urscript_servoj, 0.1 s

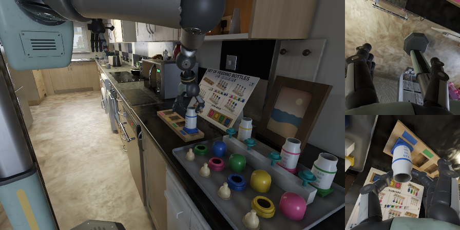R joints 78 58 -93 111 -62 -19 23, 540 -248 1051, 30 14 -94, -42 91 0, 34, tips 0 -27 144, 23 81 144, 0 25 146, -23 81 144. L joints 157 62 -133 135 -84 32 -116, 364 319 1300, 0 1 -100, 0 -100 -1, 126, tips 0 76 145, 23 -74 147, 0 -74 147, -23 -74 147. Torso joints 929. Base. Camera -18 -794 1331, 59 72 -37, 77 -63 0
servoj([1.3579, 1.0090, -1.6159, 1.9392, -1.0824, -0.3383, 0.3986]) # right
rq_move(185) # right
set_thumb([0.000, -0.027, 0.144]) # right
set_index([0.023, 0.081, 0.144]) # right
set_middle([0.000, 0.025, 0.146]) # right
set_ring([-0.023, 0.081, 0.144]) # right
servoj([2.7438, 1.0756, -2.3275, 2.3648, -1.4740, 0.5610, -2.0286]) # left
rq_move(0) # left
set_thumb([0.000, 0.076, 0.145]) # left
set_index([0.023, -0.074, 0.147]) # left
set_middle([0.000, -0.074, 0.147]) # left
set_ring([-0.023, -0.074, 0.147]) # left
set_torso([0.929])
set_base([0.000, 0.000, 0.0000])

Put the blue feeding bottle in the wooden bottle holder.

servoj([1.3644, 1.0065, -1.6441, 1.9320, -1.0580, -0.3411, 0.3918]) # right
rq_move(215) # right
set_thumb([0.000, -0.015, 0.141]) # right
set_index([0.023, 0.080, 0.144]) # right
set_middle([0.000, 0.006, 0.140]) # right
set_ring([-0.023, 0.080, 0.144]) # right
servoj([2.7434, 1.0756, -2.3274, 2.3657, -1.4736, 0.5606, -2.0277]) # left
set_base([0.000, 0.000, -0.0003])
